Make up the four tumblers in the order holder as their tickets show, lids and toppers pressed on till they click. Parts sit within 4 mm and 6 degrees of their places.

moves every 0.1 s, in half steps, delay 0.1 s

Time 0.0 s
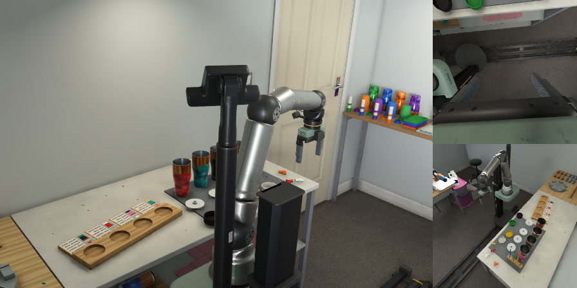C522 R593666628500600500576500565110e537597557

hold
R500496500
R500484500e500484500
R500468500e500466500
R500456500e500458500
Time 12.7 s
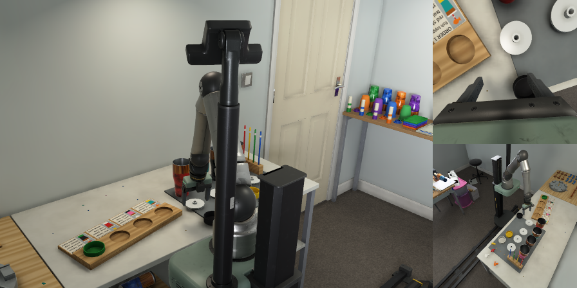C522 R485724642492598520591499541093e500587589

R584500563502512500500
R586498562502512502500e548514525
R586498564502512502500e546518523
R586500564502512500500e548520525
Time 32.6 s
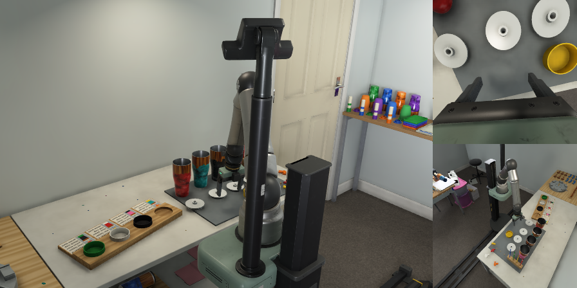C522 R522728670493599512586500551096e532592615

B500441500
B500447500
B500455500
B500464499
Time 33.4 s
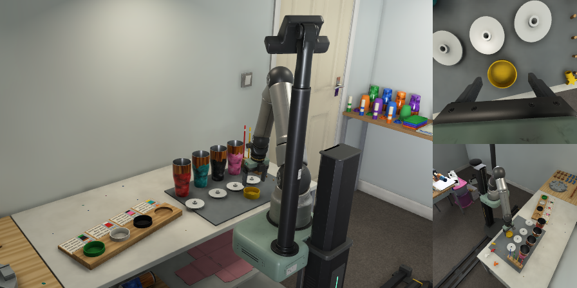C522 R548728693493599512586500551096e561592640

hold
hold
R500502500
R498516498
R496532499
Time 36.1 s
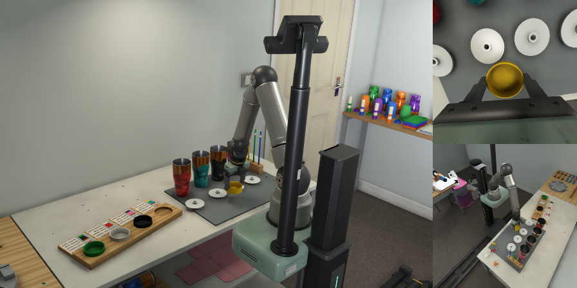C522 R520727679492599512581499559075e540590631

R405498456500490500500
R407498455500490500500
R407496455498490502500
R405496454498490502500
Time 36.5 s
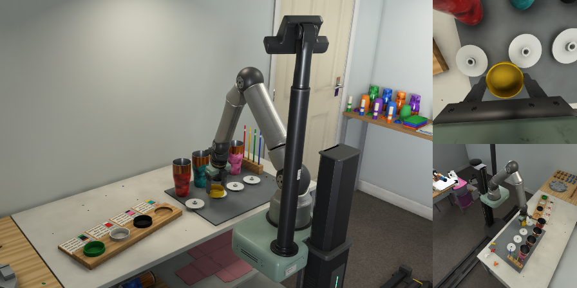C522 R502727670492599511577499564075e530590626

R405496456500490500500
R405498454500490500500
R407498455500492500500
R405496456500490500500
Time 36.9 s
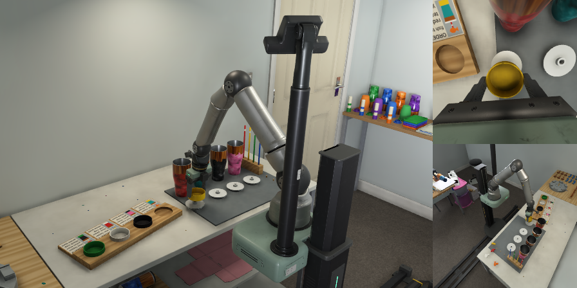C522 R480726660490599510572500570075e519592618

R405496456500490500500
R407500455500488502500
R412504459500488502500
R432512467
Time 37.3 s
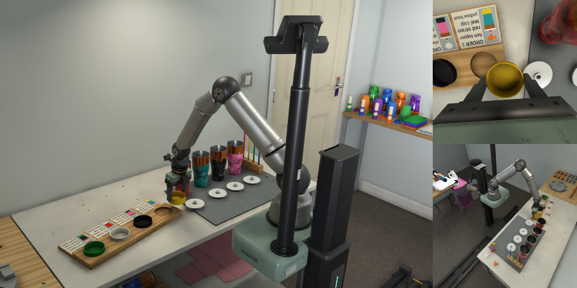C522 R459726650489599509566500575075e509596611

R455514479500498500500
R478510490
hold
hold
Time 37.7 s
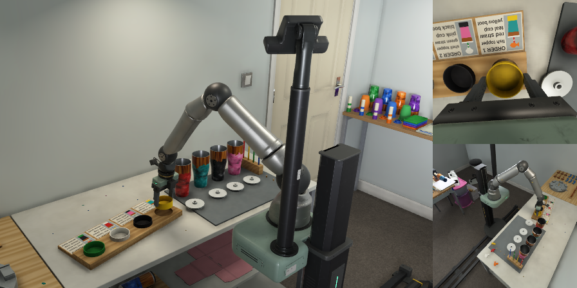C522 R449728645489599509564500577075e503601607

hold
R500516500
R500534502
R500536502
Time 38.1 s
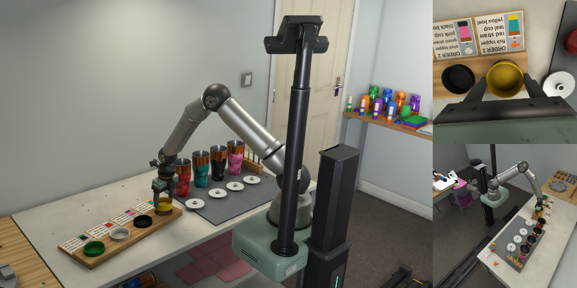C522 R448732645489599509564500577075e501603609

R500526500
R500522500
R500524500
R500516500
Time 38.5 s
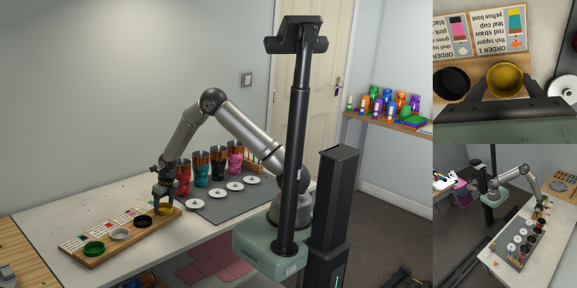C522 R449737645489599509564500577075e500606610

hold
hold
R500500500500500500515
hold
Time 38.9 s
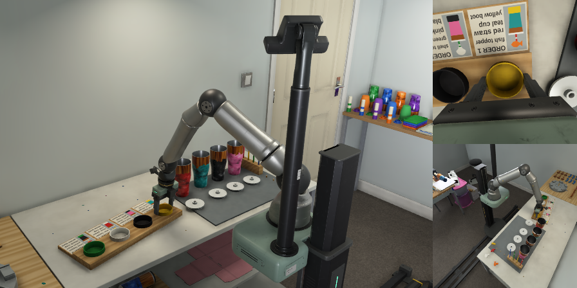C522 R448738645489599509564500577083e499607610

hold
hold
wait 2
R500472500
R504442501
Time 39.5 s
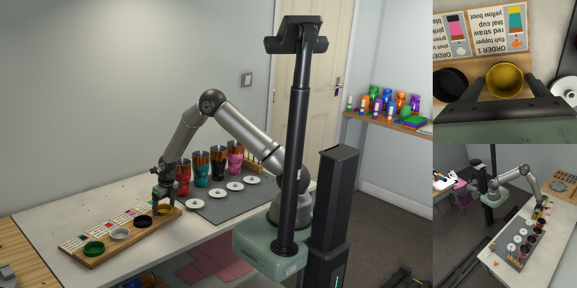C522 R448736645489599509564500577090e500605610

R517420513
R532412526
R549420541500496500500
R563436550500490502503
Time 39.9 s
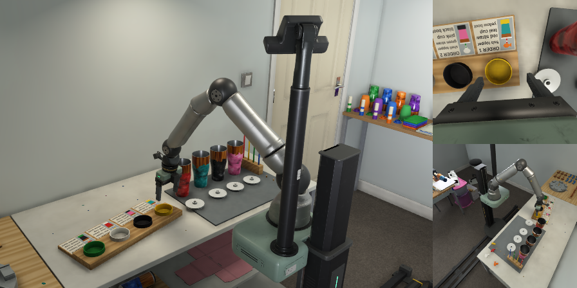C522 R455718651489599509563500578090e511593609

R573452559500488502500
R576462562500490500500
R575466567500490500500
R574468573502490502500
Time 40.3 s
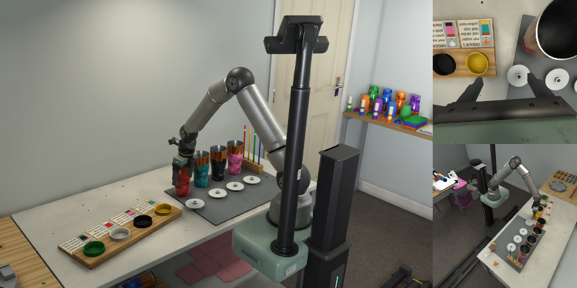C522 R472708665487599508556500583093e526586615

R570468576502492502500
R564468577500492502503
R559468582500490502500e540498529
R558466584500490502500
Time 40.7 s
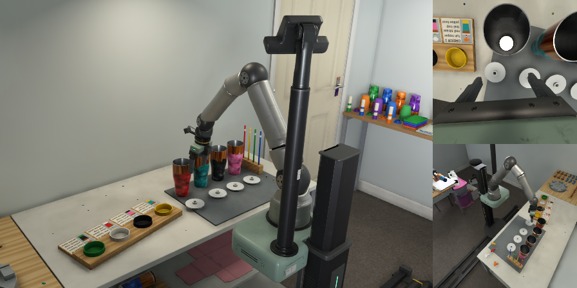C522 R485702679485598508551500586096e535585620

R552466587500490502500
R547468592502490502500
R541470594502492500500
R535470595500492500504
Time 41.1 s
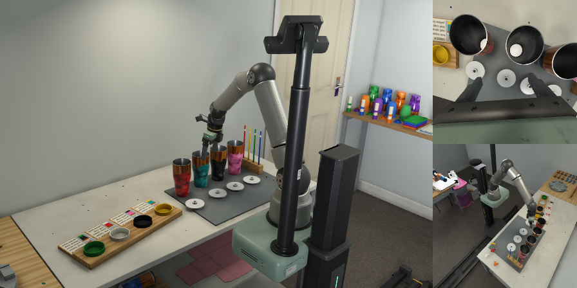C522 R496695699483598508544500590096e542586628

R532468598500490502500
R530472598503490504505
R528482598502490502500
R525494595502490502500
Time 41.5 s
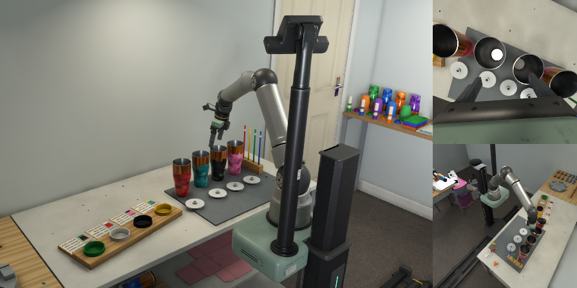C522 R504688721481598507537500593102e546593639

R518516568
R509530537
R503522516
R501508506
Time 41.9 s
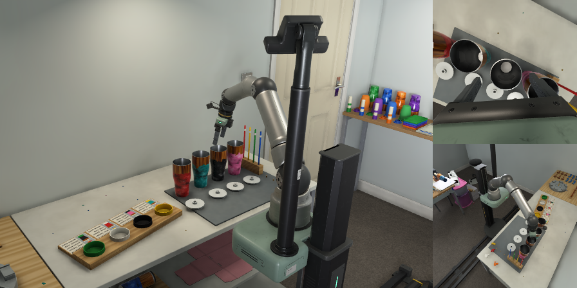C522 R507692734480598507533500594101e548605649

hold
hold
hold
hold
R500522498
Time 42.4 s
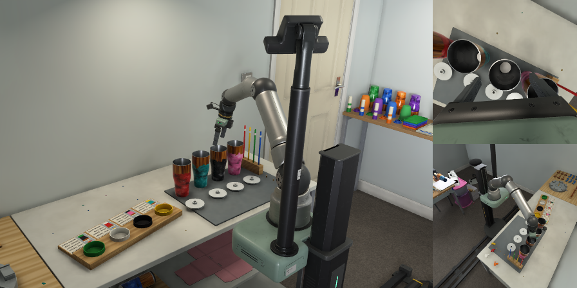C522 R507692734480598507534500594101e548605649

R500544500
R498552500
R500550500
R500546500
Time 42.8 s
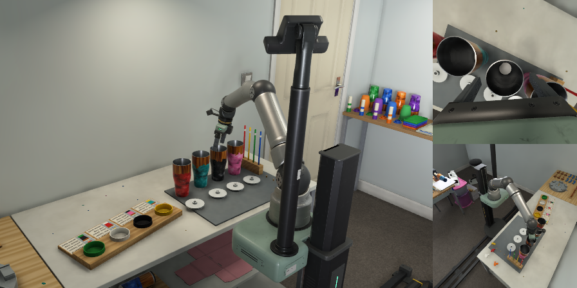C522 R507703734480598507533500594101e547609652

R500538500
R500522498
R500506500
hold
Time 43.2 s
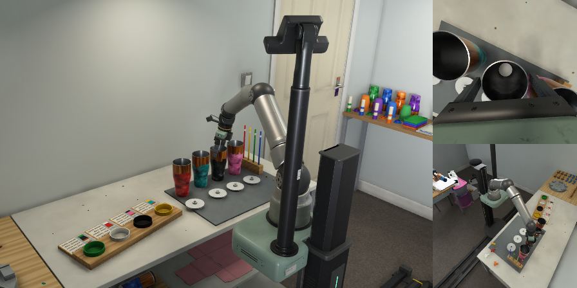C522 R507708734480598507533500594101e547611653

R500500500500500500460
R500500500500500500460
R500500500500500500460
R500500500500500500490
R500500500500500500490
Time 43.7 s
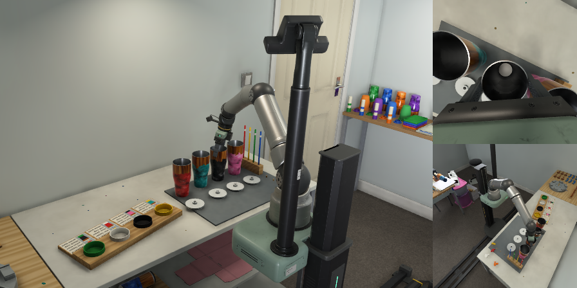C522 R507708734480598507533500594085e547611653

R500500500500500500490
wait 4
R500472500
R500440500
R500410500
R498394498
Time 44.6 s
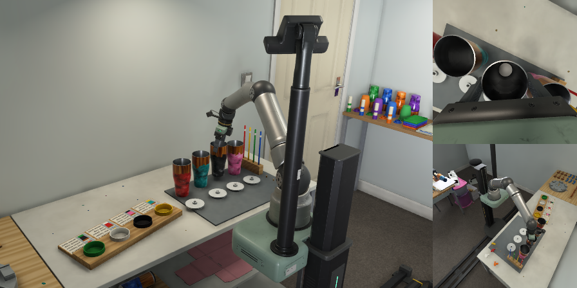C522 R507699734481598507534500594085e547608652

R497388496
R494390493
R491394487
R483398477500498500500
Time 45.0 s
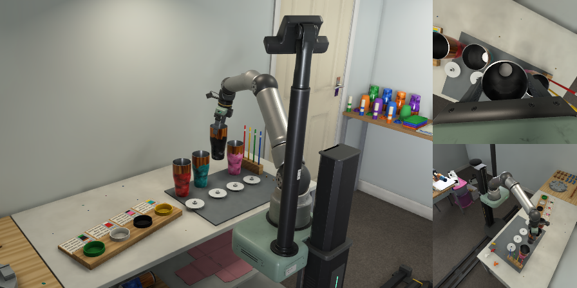C522 R506675732481598507534500594085e548600646

R469420455
R454450436500498500500
R443476420500498500500
R438492415500496500500
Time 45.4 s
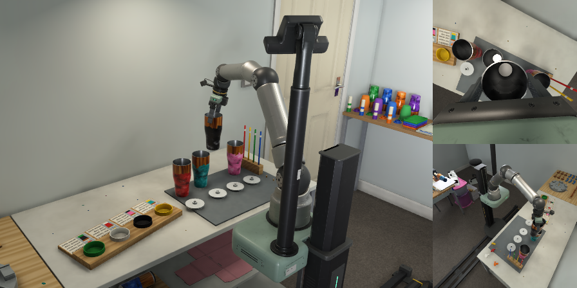C522 R496660719481598507532500595085e546589634

R437500411
R437500411498498500500
R437498411498496500500
R437498411
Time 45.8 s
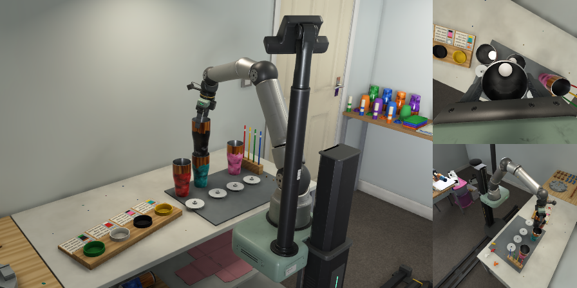C522 R482661699480598506530500596086e543583623

R437498413500498500500
R439498412500496500500
R437498413
R437498411500498500500
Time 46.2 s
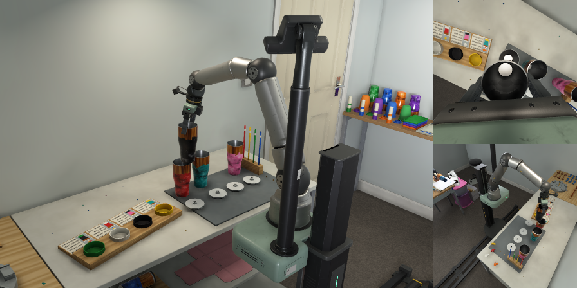C522 R470661682480598506528500596086e541579616

R437498411500498500500
R437498411498496500500
R437498413
R437500413500496500500
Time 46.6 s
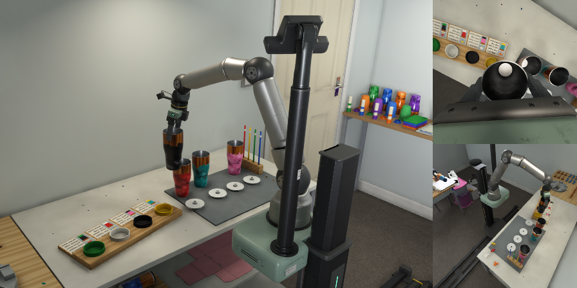C522 R456660662480598505526500597086e538578608

R439498410
R437498411500498502500
R437498413500496502500
R437500413
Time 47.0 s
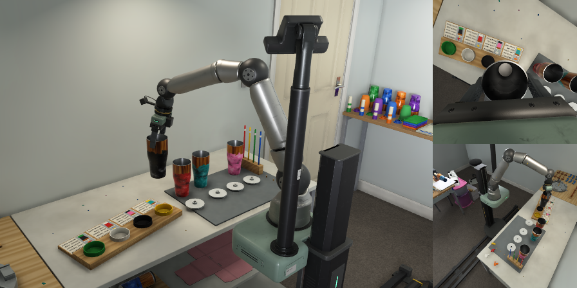C522 R440661640479598505523500597086e531578601

R437500411498498500500
R437498411498496500500
R439498412500496500500
R439498412
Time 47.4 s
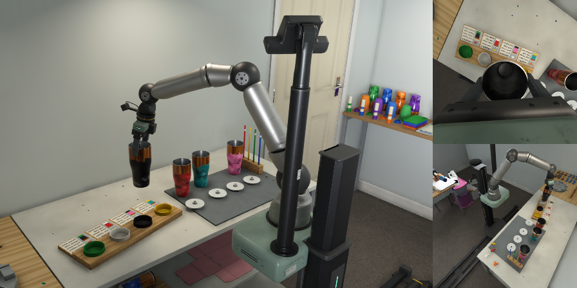C522 R426661621480598504521500598086e523581597

R437498411500498500500
R435498413500496500500
R437500413
R437498411500498502500
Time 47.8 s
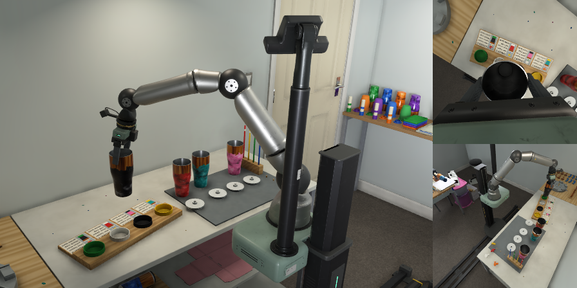C522 R412661601480598504519500598086e512587591

R437498411498496502500
R439502412
R443520422500498500500
R451542430500498500500
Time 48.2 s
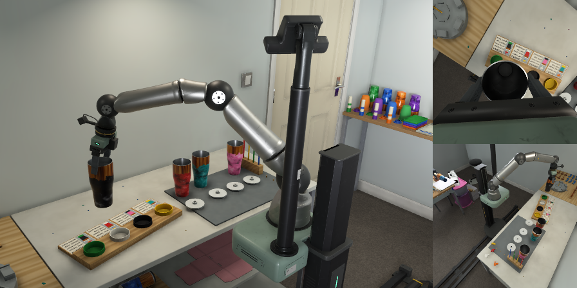C522 R398663582480598504517500598086e500596584

R468572453500498502500
R483594475500498502500
R492604489
R495602495
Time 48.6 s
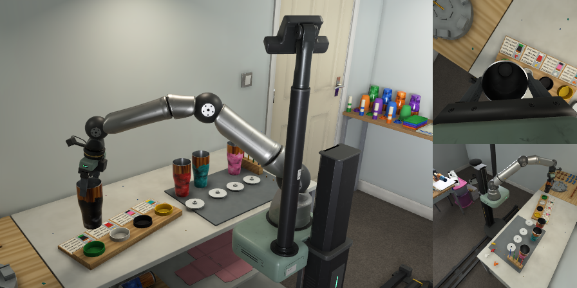C522 R393682575479598504516500599086e493604580

R500582498
R502556500
R502526500
R502506500
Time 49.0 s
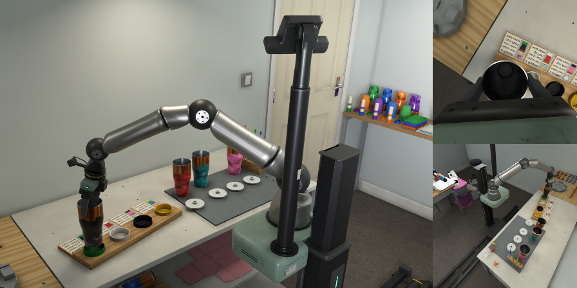C522 R393696574479598503516500599086e490608580

hold
hold
R500498500
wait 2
R498498498
hold
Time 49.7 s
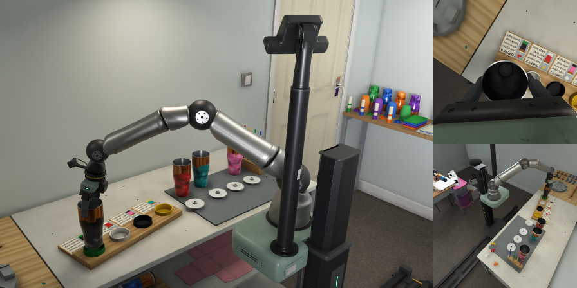C522 R393696574479598503516500599086e490608580

R500498500
hold
hold
R502508500
R502520500
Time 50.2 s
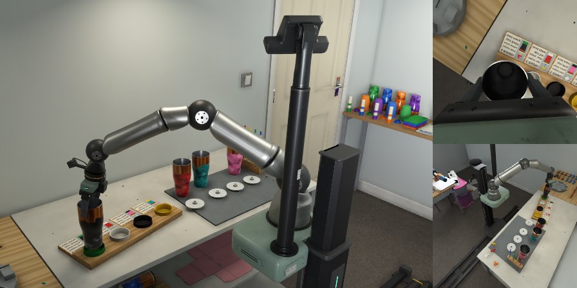C522 R393696574479598503516500599086e490608580

R500528502
R500528502
R500528500
R502526500
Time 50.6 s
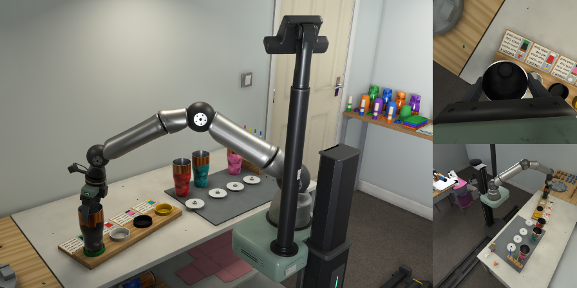C522 R393702574479598503516500599086e488611580

R502516500
hold
hold
R500498500500500500513
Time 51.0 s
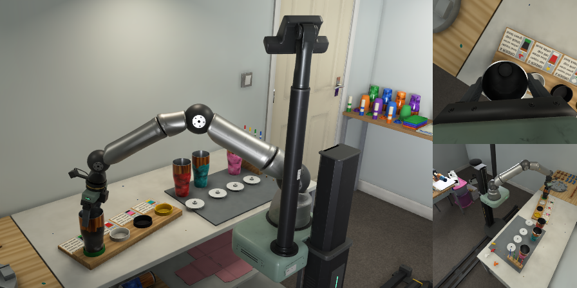C522 R393705574479598503516500599086e488612580

hold
R500500500
hold
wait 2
R500474500
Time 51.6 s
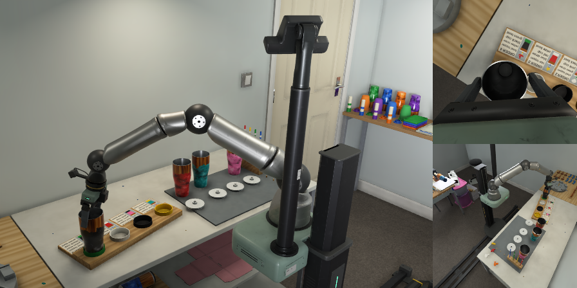C522 R393705574479598503516500599099e488612580

R503446504
R515432524
R530436549500502500500
R543452571500506500500
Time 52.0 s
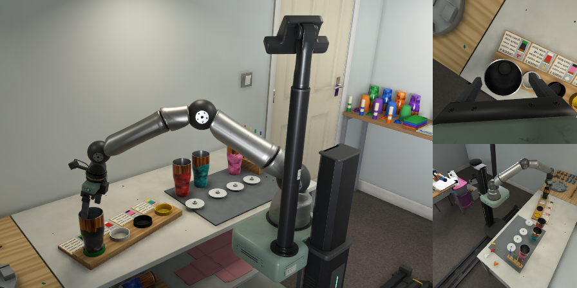C522 R395694578479598504516500599099e493604583

R549470582500508500500
R552486587500510500500
R555492589500510502500
R555494591500508502500
